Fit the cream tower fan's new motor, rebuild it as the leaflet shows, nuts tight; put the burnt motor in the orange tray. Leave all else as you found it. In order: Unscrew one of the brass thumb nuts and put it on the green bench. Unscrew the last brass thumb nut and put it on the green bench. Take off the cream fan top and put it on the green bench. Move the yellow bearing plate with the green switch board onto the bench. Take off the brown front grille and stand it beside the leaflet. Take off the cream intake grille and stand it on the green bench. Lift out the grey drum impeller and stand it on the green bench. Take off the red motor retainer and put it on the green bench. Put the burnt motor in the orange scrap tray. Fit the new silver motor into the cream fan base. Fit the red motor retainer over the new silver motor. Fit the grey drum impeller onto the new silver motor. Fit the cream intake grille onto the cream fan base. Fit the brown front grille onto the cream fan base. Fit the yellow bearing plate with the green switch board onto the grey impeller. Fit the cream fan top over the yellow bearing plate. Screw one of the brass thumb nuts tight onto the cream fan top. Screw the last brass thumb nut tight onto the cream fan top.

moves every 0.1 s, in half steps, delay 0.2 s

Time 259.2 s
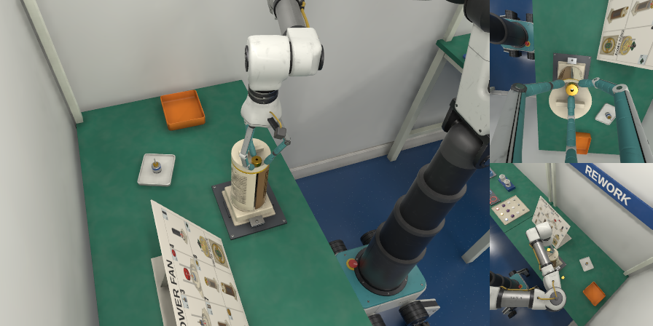C551 R510685399500600500402500518031t500478699i519512700m481510700e528615489

R503498499500632500500
R503498499500594500500
R503498499500552500500
hold
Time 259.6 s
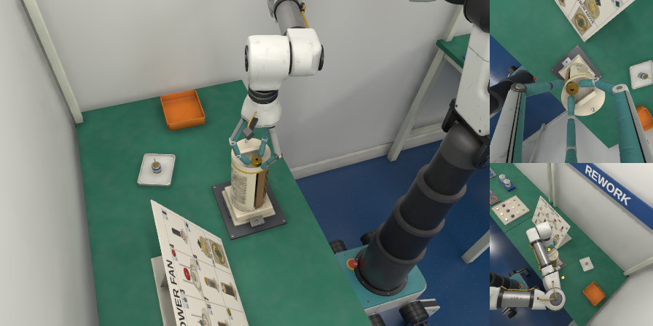C551 R510685399500600500444500583031t500478699i519512700m481510700e529618488

hold
hold
hold
R503498499500496500500t500504500i495497500m505498500
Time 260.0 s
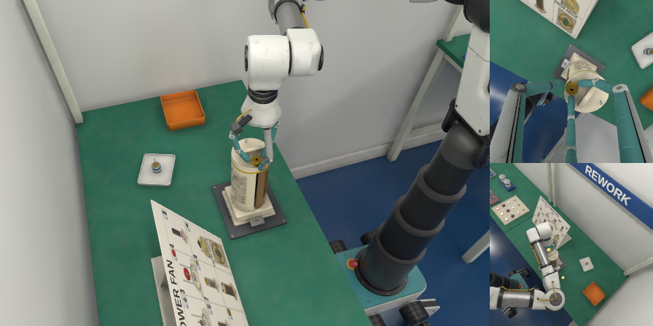C551 R510685399500600500464500593031t500478699i519512700m481510700e529619488

R503498497500490500500
R503498499500482500500t500504500i495497500m505498500
R505498498502470501500t500504500i500499499m504497500
R504496499500438500500t500504500m500499500
R503496497500404500500t500502499i494496498m504498498e498482506
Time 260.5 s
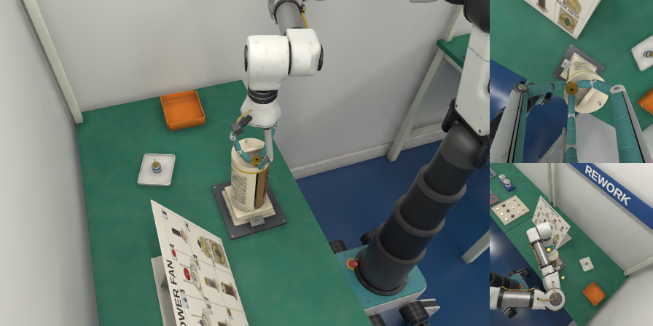C551 R509685399500600500458500591022t500482699i516510700m486508700e529619488

R503498499500378500500t500507497i485491495m512494495
R503498499499368502500t500510496i482488494m517493494
R504498499499364502500i484489494
R503496497500362500500m517495494e497480508
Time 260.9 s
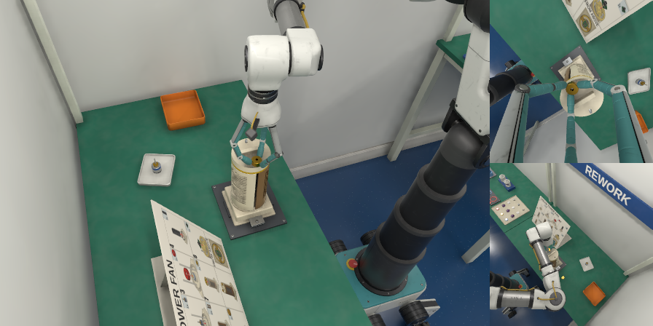C551 R510685399500600500423500564020t500484699i515510699m486507699e528617488

R503496497500362500500i485488494
R503496497500362500500
R503496497500364500500
R505496498500364500500t500510497i484488494m518495494
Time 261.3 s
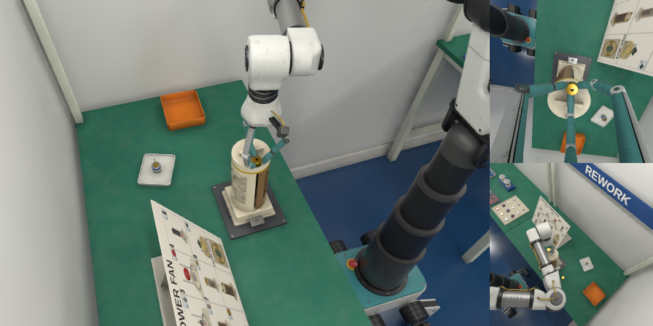C551 R509685399500600500402500480019t500485698i514510699m486507699e528614489

R505498498500364500500e498480506
R505496498500362500500t500512496i482486493m521494493
R504496499500362500500t500513496i480485492m523492492
R504498499500362500500t500514495i479485491m524492491
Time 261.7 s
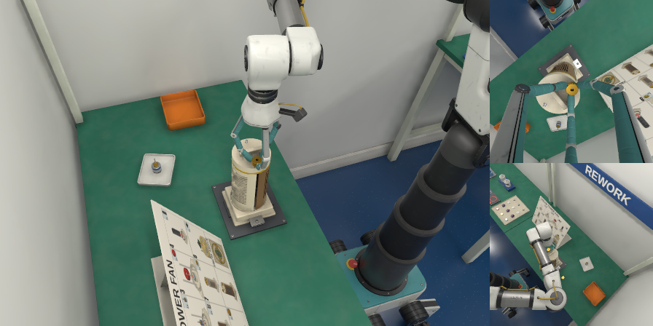C551 R509685399500600500437500422019t500485698i514510699m486507699e527612489

R505498498500364500500i479486491
R505498498502364501500i478487491e498484506
R505498498502364501500
R505498498500362500500
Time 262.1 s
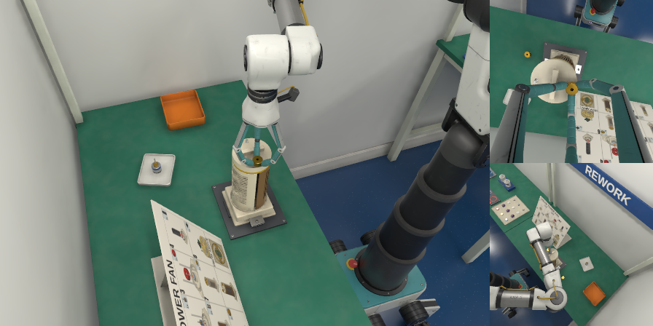C551 R509685399500600499512499401019t500485698i515508699m487508699e527609489

R504498499500362500500
R504498499500362500500
R504498499499364502500e501484509
R504498499499364502500i477489491m522490491
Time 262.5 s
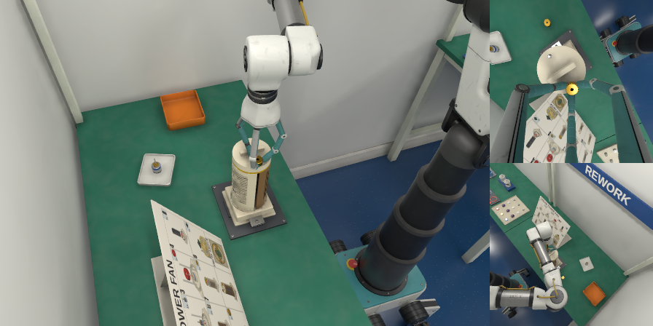C551 R509685399501600500579499439019t500485698i515508700m488508699e526607489

R504498501500364500500
R504498501502362501500
R502496501502362501500
R502496501500364500500e499486502
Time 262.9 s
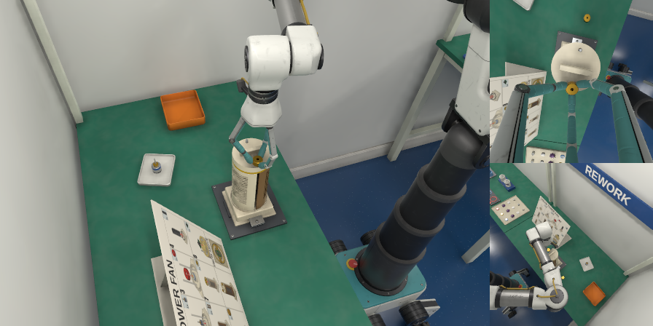C551 R510685399500600500599500514019t500485698i515508700m488508699e526605489

R504496501500364500500
R502498501500370500500
R502498501499406502500i476490491m521489491
hold
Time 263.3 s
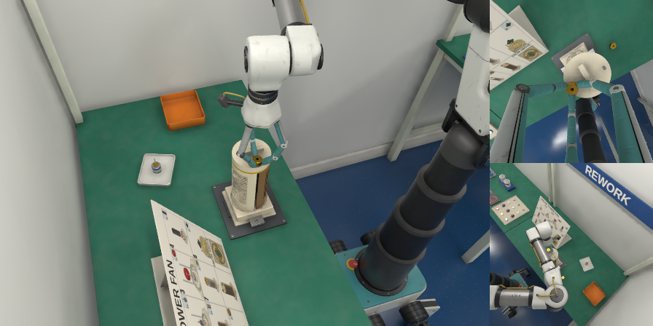C551 R510684399500600500559500580019t500485698i515508700m488508699e526603488

hold
R503496499500496500500
hold
Rt500511497i480491493m520492493
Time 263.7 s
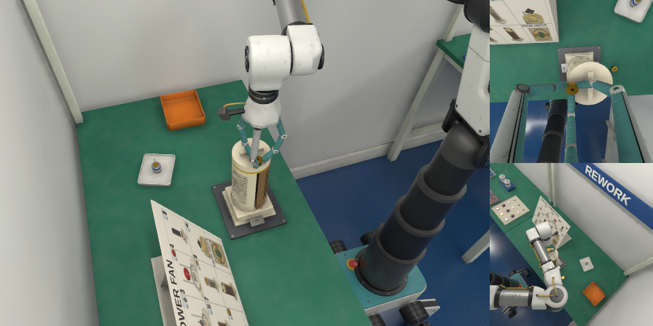C551 R510685399500600500522500597019t500485698i514509700m487507699e526602489

R503496499t500508498i483492494m516494494
R502492501
R502488501
R503486499t500509497
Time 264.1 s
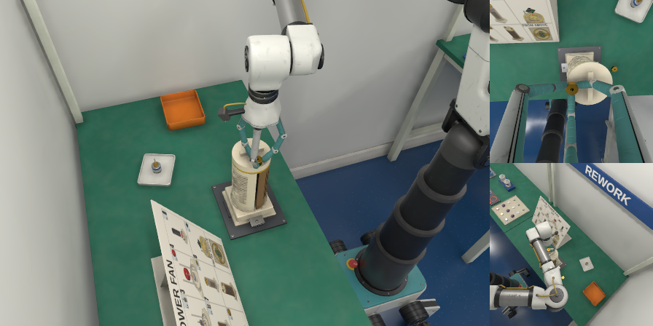C551 R510684399500600500522500598019t500485699i515509700m487508699e526602489

R503486499
R503486499
R504486499
R504486499
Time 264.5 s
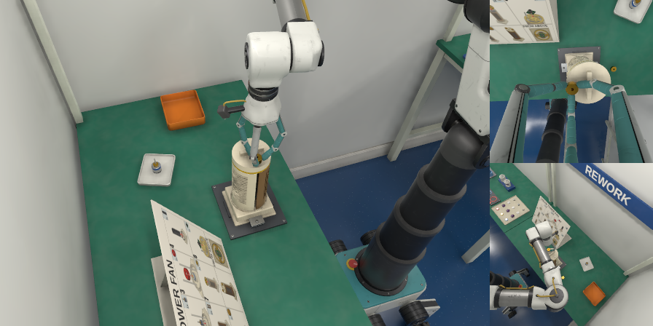C551 R510683399500600500522500598019t500485698i515509700m487508699e526601489

R503486497
R503490497
hold
hold
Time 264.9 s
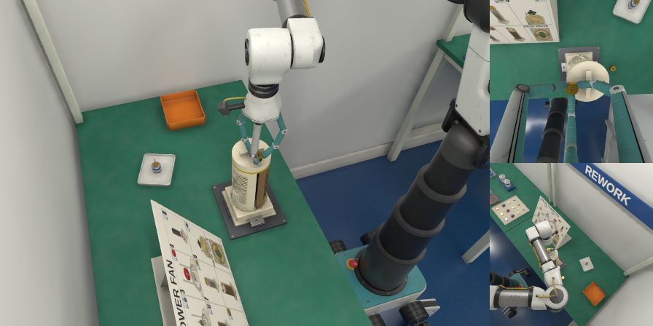C551 R510681399500600500522500598019t500485698i515509700m487508699e526600489

R508486484500510500500
R514478465500524500500i482493494m517494494e489486477
R524486438500544500500
R531508416500564500500
